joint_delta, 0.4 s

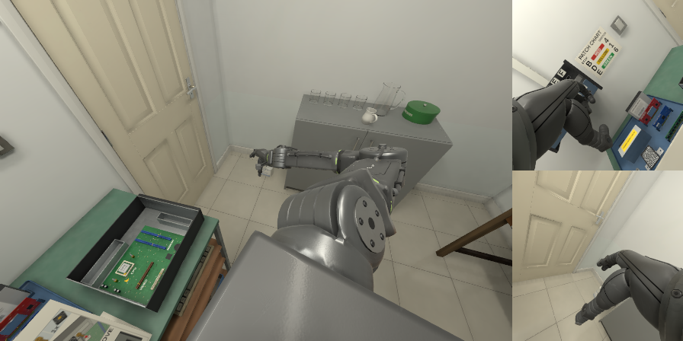R joints -49 64 25 97 17 -25 78, 390 -590 192, 32 0 -95, 73 -63 25, 81, tips 13 -11 103, 20 89 104, 5 90 105, -9 33 56, -18 33 50. L joints 13 53 -8 126 29 -64 26, 532 299 377, 41 8 -91, -90 15 -40, 28, tips 13 -11 91, 13 -67 92, 5 -36 62, -8 -34 55, -18 -33 50. Torso joints 921. Base. Head -60 46. Camera 93 -72 772, 35 -60 -72, -87 -50 0

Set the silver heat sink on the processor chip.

R500500500500500501500500t500500500i500500500m500500500r500500500l500500500 L501500499500499499500501t499501500i500500500m500500500l500500500 B501485585 E501500
